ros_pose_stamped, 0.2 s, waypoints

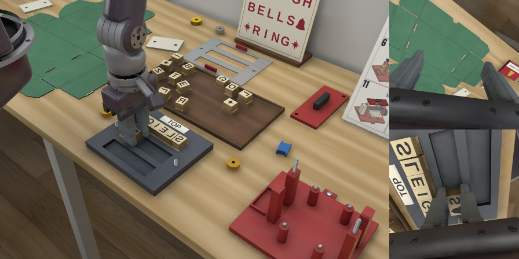R 286 -258 832, 0 0 -100, -91 41 0, 23. L 459 198 1052, 0 0 -100, 0 100 0, 94. Base. Camera -277 -563 1396, 71 23 -66, 30 -95 -1
right_pose: {position: {x: 0.2863, y: -0.2577, z: 0.8320}, orientation: {x: 0.544, y: -0.839, z: 0.001, w: 0.000}}
right_gripper: {position: 0.0229}
left_pose: {position: {x: 0.4592, y: 0.1983, z: 1.0519}, orientation: {x: 0.000, y: -1.000, z: -0.001, w: 0.001}}
left_gripper: {position: 0.0940}
base: {forward: 0.0000, left: 0.0000, turn_left: 0.000}

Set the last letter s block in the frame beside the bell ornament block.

right_pose: {position: {x: 0.2871, y: -0.2569, z: 0.8306}, orientation: {x: 0.544, y: -0.839, z: 0.002, w: -0.001}}
right_gripper: {position: 0.0000}
left_pose: {position: {x: 0.4589, y: 0.1984, z: 1.0519}, orientation: {x: 0.000, y: -1.000, z: 0.000, w: 0.000}}
base: {forward: -0.0001, left: 0.0000, turn_left: 0.000}
